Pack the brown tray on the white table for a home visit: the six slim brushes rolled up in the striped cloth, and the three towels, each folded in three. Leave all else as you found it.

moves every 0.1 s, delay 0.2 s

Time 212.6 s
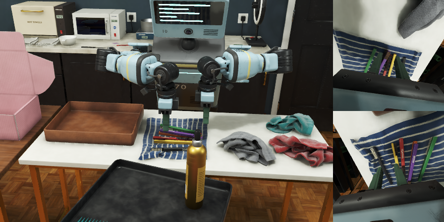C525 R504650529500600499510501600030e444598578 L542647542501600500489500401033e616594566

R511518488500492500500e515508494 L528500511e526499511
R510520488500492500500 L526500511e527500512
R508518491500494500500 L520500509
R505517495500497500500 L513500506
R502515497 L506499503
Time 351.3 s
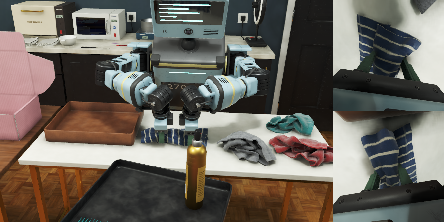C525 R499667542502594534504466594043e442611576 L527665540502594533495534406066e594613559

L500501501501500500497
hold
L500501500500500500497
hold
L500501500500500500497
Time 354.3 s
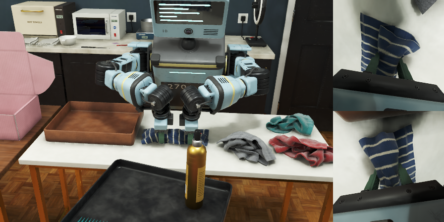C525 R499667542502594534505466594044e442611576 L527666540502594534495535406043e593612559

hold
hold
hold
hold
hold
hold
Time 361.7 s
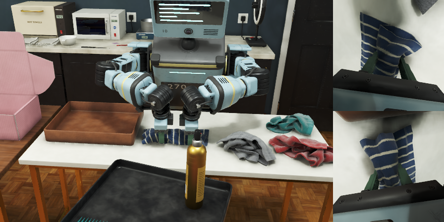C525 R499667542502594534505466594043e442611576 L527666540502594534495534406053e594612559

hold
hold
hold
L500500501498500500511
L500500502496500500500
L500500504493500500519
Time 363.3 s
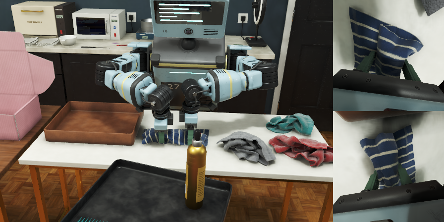C525 R499667542502594534505466594043e442611576 L527668542500600503495503400068e601606560

L500500498500500500497
L500500498
L500501498500500500497
hold
L500500499500500500497
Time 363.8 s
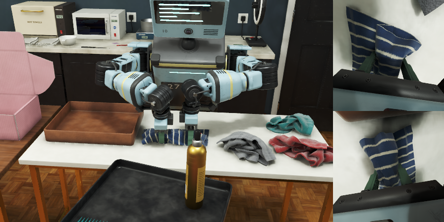C525 R499667542502594534505466594043e442611576 L527668541500600503495503400059e601607560

hold
L500500500500500500497
hold
L500500499500500500497
hold
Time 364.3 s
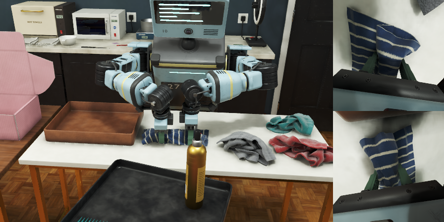C525 R499667542502594534505466594043e442611576 L527668541500600503495503400053e601607560

L500500500500500500497
hold
L500500500500500500497
hold
L500501500500500500497
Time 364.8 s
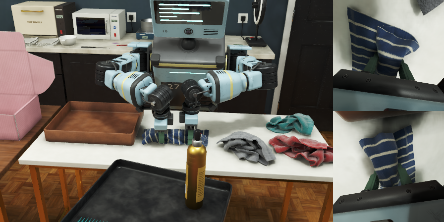C525 R499667542502594534505466594043e442611576 L527668540500600503495503400045e601607560

hold
hold
hold
hold
hold
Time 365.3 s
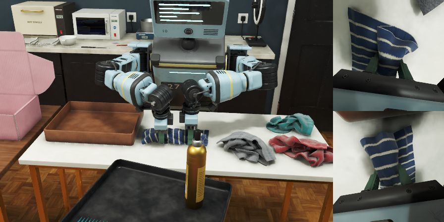C525 R499667542502594534505466594043e442611576 L527668540500600503495503400044e601607560

hold
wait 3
R500500499495500500500 L500499499495501501500
R500499499490500501500 L499497498490501501500
R500498499487500501500 L499496498488500500500
R500499498486500500500e486490507 L499496497487500500500
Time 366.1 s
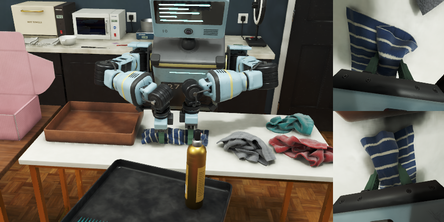C525 R499667541502596530505470595043e441611576 L527668540500600498495498400044e601606560

R500499498485500500500 L500496497486500501500
R500499498485500501500 L500496497486500501500
R500499498486500501500 L500497498487500501500e502489503
R500498498487500500500e491491506 L500497497488500500500
R499499498488500500500 L500496497488500500500
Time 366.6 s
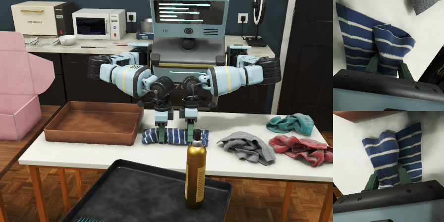C525 R499666540500600503505497600043e435606580 L527666539499597474495474404044e604602561

R499498498488499501500 L499496498488500501500
R500499499488499501500 L500497498489500501500
R500498499488500500500 L500497497489500500500
R500498499488500500500 L500497497488500500500
R500499499487500501500 L500497498488500501500
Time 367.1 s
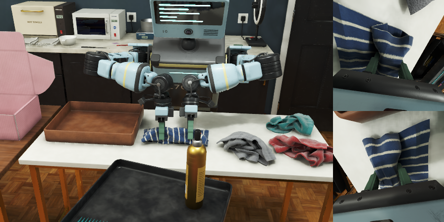C525 R499665539499598479505521598043e430603583 L527665537497589454496454412044e604598563

R500499498487500501500 L500497498488500501497
R500498498487500501500 L500497498487500500508
R500498499487499501500 L499497498487500500500
R500498499487499501500 L499497498488500500500
R500498498487500501500e499497501 L500497497487500501500e492498500
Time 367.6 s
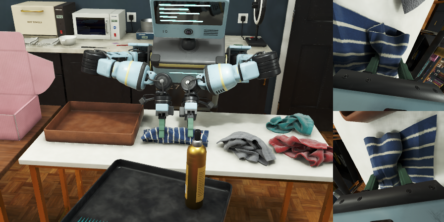C525 R499665538498590456505544590043e428601584 L527663536496575434496434425043e602596563

R500498498486500501500 L500497497486500501500
R500499498485500501500 L500497498486500500500
R500499498486500501500 L500498498487500500500
R500499498489499501500 L500498498489500501500
R500499499492499501500 L500498499492500501500
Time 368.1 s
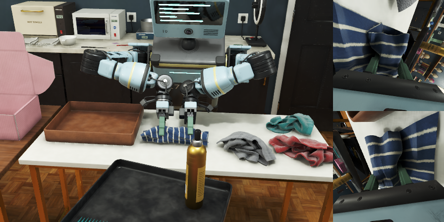C525 R499664537496575434504566575043e427601585 L527662535495557418497418443043e597596562

R500500500496500500500 L499499500495500500500
R500500501499500500500
hold
hold
hold
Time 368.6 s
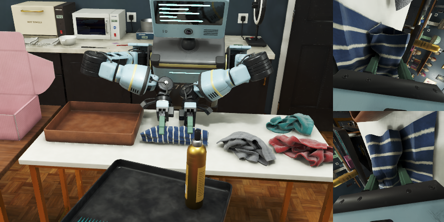C525 R499663537496568427504573568043e428603584 L526661535495548413497412452043e594597562

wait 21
R500499500500500500505
R500498499500500500510
hold
R500498499500500500505
R500497502501500500500
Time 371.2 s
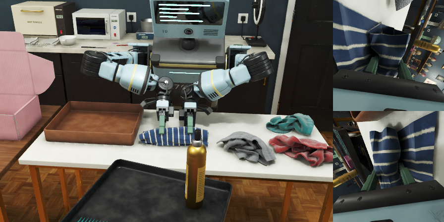C525 R499663537496568427504573568053e428603584 L526661535495548413497412452043e594597562

R500496505503500500506
R500496506503500500500
R500496505504500500507e501492502
R500497504506500500500
R501498503508500500507
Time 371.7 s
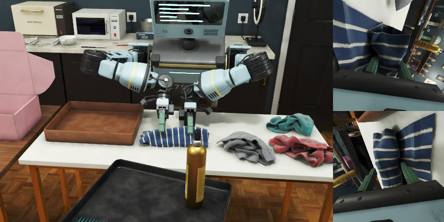C525 R499661538496571429504571570064e427601585 L526661535495548413497412452043e594597562

R500499503509500499500
R500499502510499499506
R500500501513500500500
R500502500517500500506
R500503500518500499500
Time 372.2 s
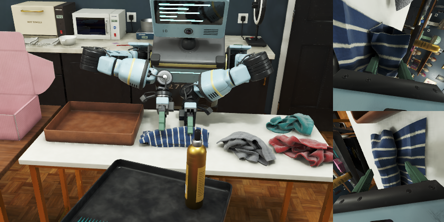C525 R499660540497580440504560580084e427599586 L526661535495548413497412452043e594597562

R500503500518500498500
R501504501519500499500e507500496
R501505501520500499504e510502494
R500505501520500499500
R499506502519500499500
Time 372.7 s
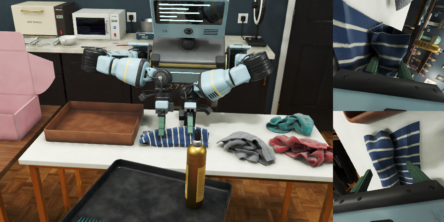C525 R499662540498595470505530595090e429599584 L526661535495548413497412452043e594597562

R500506502519500499500
R500505502518500500500
R500505502518500500500
R500505503517500499497
R500503501512500499500
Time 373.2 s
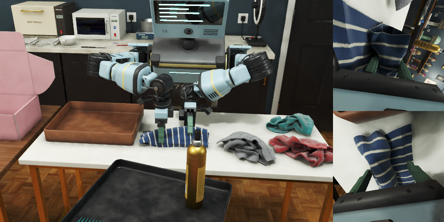C525 R499664541500600506505494600094e435604580 L526661535495548413497412452043e594597562

R500503499505500500500
R500502499501500500497
R500502499
R500502498500500500497
hold
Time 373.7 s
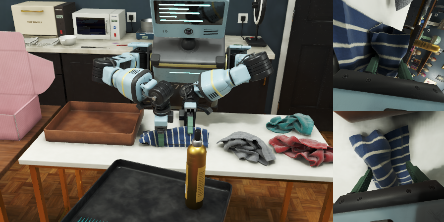C525 R499666541501597524505476597088e439608577 L526661535495548413497412452043e594597562

R500501499500500500497
hold
R500501499500500500497
R500501499
R500501499500500500497
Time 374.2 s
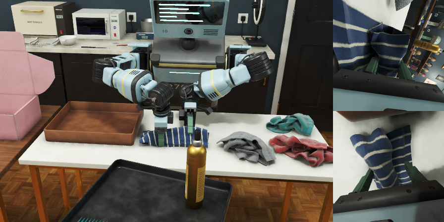C525 R499667541501597524505476597082e440609577 L526661535495548413497412452043e594597562

R500501499
R500501499500500500497
R500501499
R500501499500500500497
R499501498
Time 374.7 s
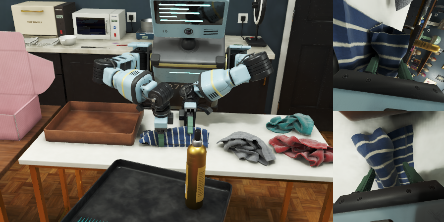C525 R499667540501597524505476597073e440609577 L526661535495548413497412452043e594597562

R499501499500500500497
hold
R500501500500500500497
hold
R500500500500500500497
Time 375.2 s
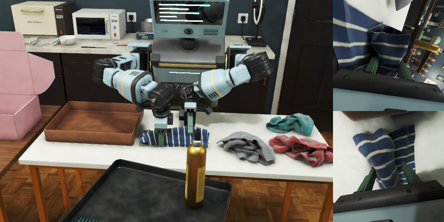C525 R499668540501597524505476597067e440609577 L526661535495548413497412452043e594597562

hold
R500500500500500500497
hold
R500500500500500500497
hold
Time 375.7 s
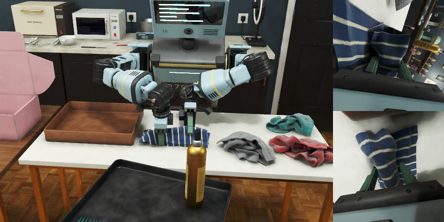C525 R499668540501597524505476597058e440609577 L526661535495548413497412452043e594597562

R500500500500500500497
hold
R500500500500500500497
hold
R500500500501500500497
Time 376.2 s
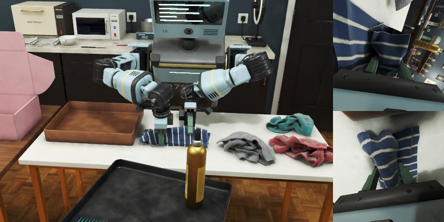C525 R499668540501597524505476597052e440609577 L526661535495548413497412452043e594597562

hold
R501500501500500500497
hold
L500500500500500500500
R500501500
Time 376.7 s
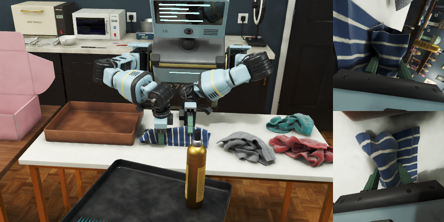C525 R499668540501597524505476597046e440609577 L526661535495548413497412452043e594597562

hold
R500501500
hold
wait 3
L500499499500500500510
hold
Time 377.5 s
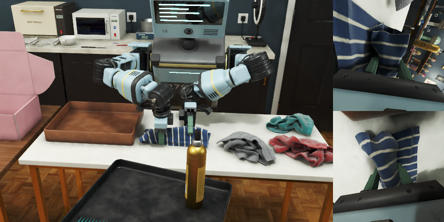C525 R499668540501597524505476597045e440609577 L526661535495548413498413452043e594597562

L500498499
R500501500500500500497 L500497500500500500504
R500501500500500500508 L500497503502500500500e500494502
Re500495501 L501497505504500500505
L500496507504500500500
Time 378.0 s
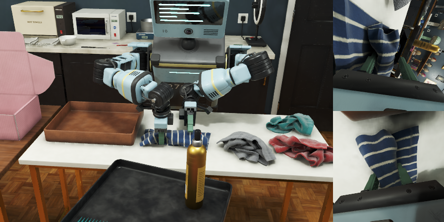C525 R499668540501597524506476597044e440609577 L526660535495549413497413451057e594597562

R500500500500500500508 L500496507505500500506
L500497506506500499500
L500498504507500499506
L500498504508500500500
L501497504509499500508
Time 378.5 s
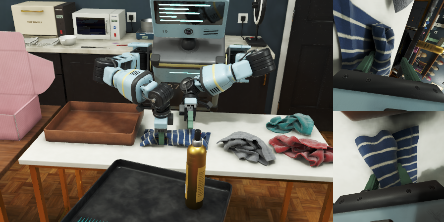C525 R499668540501597524505476597043e441608577 L527659538496557418497418443074e596594563

L500498502511500500500
L500499501513500500508
L501500500514500500500
L500501500514500499506
L500503498516500499500
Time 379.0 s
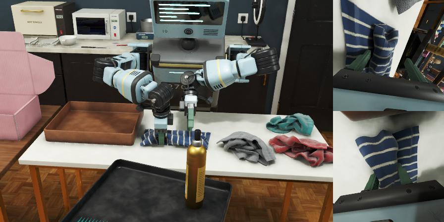C525 R499668540501597524505476597043e441608577 L527658539496572431497431428090e600593564

L500505497518500499506e505502500
L500506496518500499500
L500506497518500500500
L500508498519500500500
L500510499518500500504
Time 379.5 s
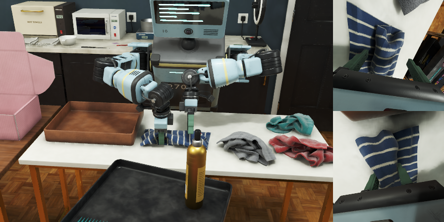C525 R499668540501597524505476597043e441608577 L527660538498590457495457410102e604594564

L500511500518500499500
L501511500518500499500
L500510501515500499500
L500507501512500499500
L500506502510500500500
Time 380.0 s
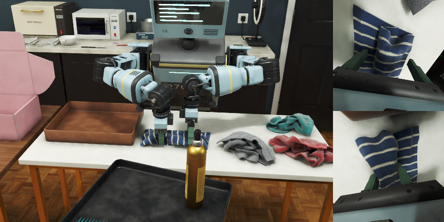C525 R499668540501597524505476597043e441608577 L527665538499599490495490401106e603602561

L501506502509500500500
L500504500507500500500e495503499
L500502499
L500501500501500500500
hold
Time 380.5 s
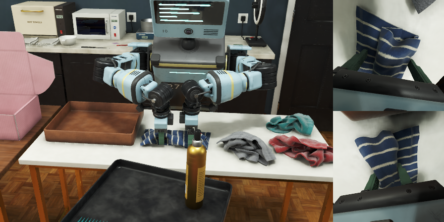C525 R499668540501597524505476597043e441608577 L527667538500600507495507400106e600607560

hold
L500500499500500499497
L500500499500500499496
L500500500500500500497
L500500500
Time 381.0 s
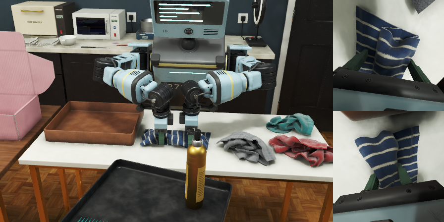C525 R499668540501597524505476597043e441608577 L527668538501600507495507400102e599607560

L500500500500500500497
hold
L500500500500500500497
hold
L500500500500500500497
